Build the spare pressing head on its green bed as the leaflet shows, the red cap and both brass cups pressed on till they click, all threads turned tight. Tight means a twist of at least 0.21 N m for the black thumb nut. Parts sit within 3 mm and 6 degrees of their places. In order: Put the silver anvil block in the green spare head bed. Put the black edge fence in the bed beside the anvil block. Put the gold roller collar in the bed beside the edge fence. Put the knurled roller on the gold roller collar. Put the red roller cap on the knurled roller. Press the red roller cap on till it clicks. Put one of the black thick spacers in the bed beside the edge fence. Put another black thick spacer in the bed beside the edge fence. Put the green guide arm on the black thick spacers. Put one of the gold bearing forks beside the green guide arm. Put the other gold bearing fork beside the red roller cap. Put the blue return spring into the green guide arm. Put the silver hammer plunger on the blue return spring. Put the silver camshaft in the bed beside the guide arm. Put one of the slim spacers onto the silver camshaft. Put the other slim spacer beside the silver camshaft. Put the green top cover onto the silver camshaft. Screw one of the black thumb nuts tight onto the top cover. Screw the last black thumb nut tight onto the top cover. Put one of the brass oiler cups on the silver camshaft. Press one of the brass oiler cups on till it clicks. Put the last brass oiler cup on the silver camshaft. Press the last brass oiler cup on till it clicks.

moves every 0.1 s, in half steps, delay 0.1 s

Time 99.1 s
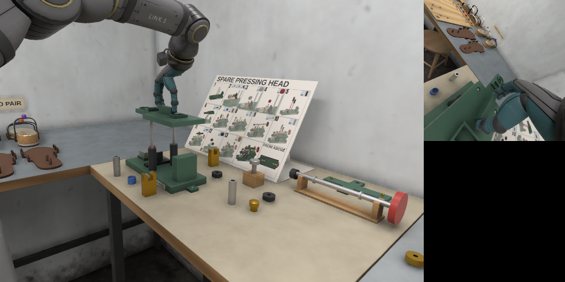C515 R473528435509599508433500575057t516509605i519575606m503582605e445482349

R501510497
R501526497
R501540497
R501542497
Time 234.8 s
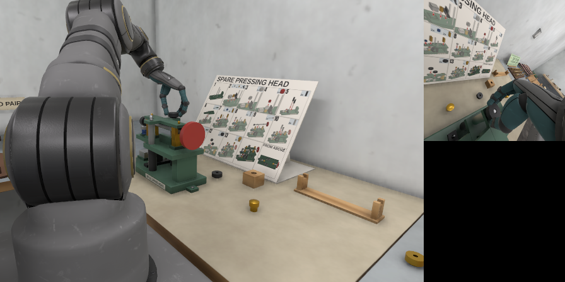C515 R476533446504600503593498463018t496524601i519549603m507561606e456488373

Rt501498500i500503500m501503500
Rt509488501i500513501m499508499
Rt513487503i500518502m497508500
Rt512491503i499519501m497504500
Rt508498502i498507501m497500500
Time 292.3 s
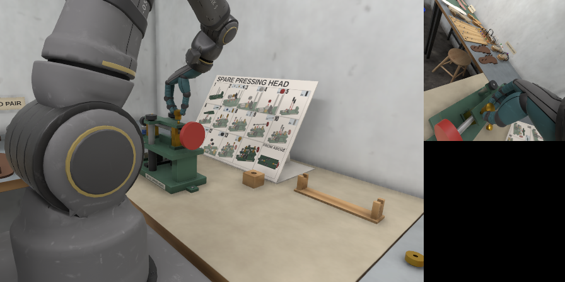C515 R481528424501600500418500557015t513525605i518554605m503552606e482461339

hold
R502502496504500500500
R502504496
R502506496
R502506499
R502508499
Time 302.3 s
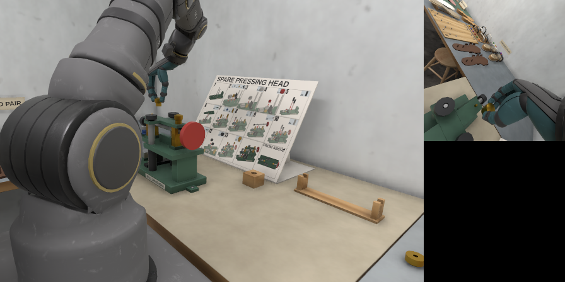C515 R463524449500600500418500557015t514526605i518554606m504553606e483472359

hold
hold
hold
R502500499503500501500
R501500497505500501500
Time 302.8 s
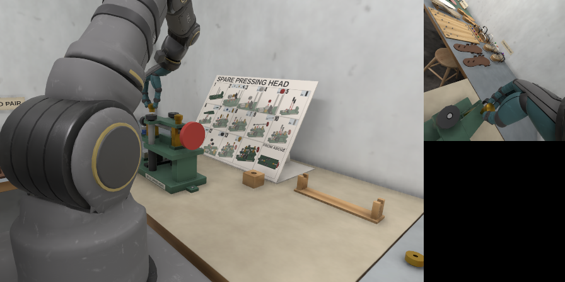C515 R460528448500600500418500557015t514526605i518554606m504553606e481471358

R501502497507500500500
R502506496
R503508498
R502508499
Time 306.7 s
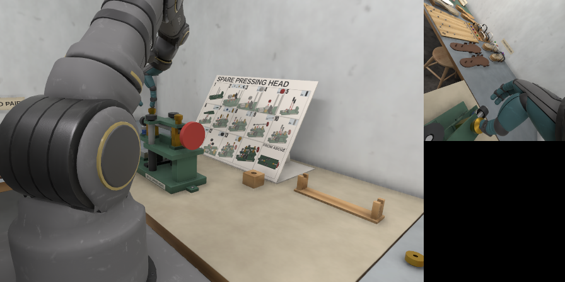C515 R454528452502600500418502557042t512511603i518567605m503566605e479474362

hold
R504528502t502498502i500503500m500504500
R504520502t503496502i500504500
R504510502
R503498501t503495501
R504486500t502494501
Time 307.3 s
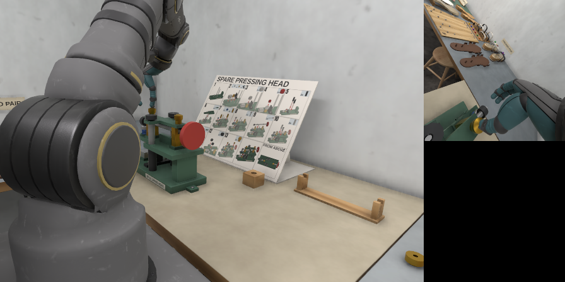C515 R454528452502600500418502557046t512512605i518570605m503570605e479474362

R505466497
R507440491t500498500
R517416469t499501499
R528400449
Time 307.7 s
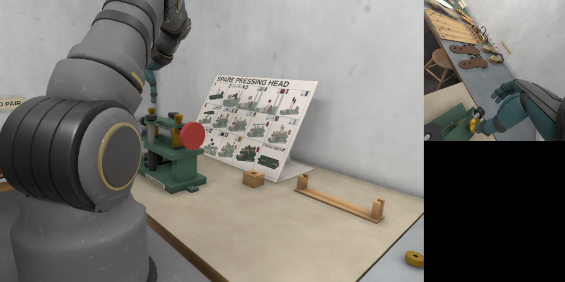C515 R454523452501600500418501557052t514506606i518570605m503570605e479473361

R535408437t499501499
R532430444
R521462464
hold
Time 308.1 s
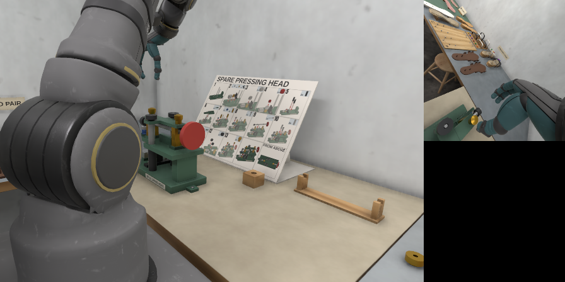C515 R459507443500600501418500557050t513508604i518570605m503570605e479467352

hold
R502500499
hold
hold
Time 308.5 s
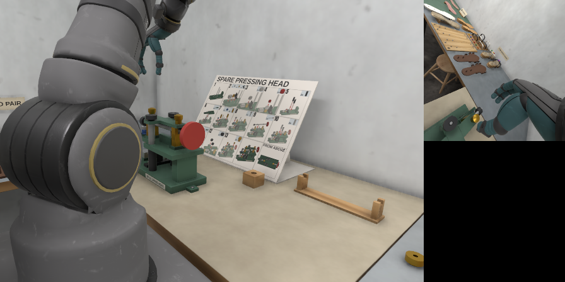C515 R460505441500600500418500557050t513508604i518570605m503570605e479466350

hold
hold
hold
hold
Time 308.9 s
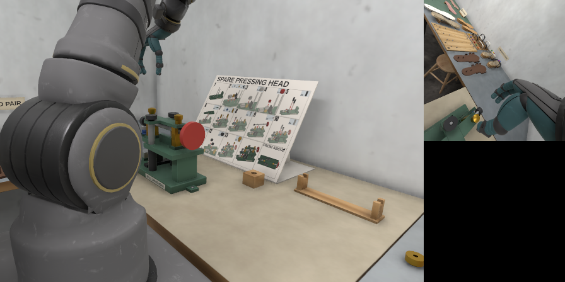C515 R460505441500600500418500557050t513508604i518570605m503570605e479466350

hold
hold
hold
hold
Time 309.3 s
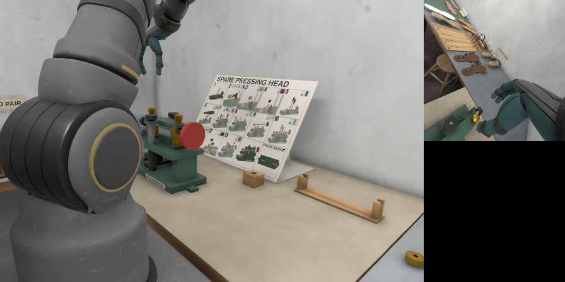C515 R460505441500600500418500557050t513508604i518570605m503570605e479466350

done
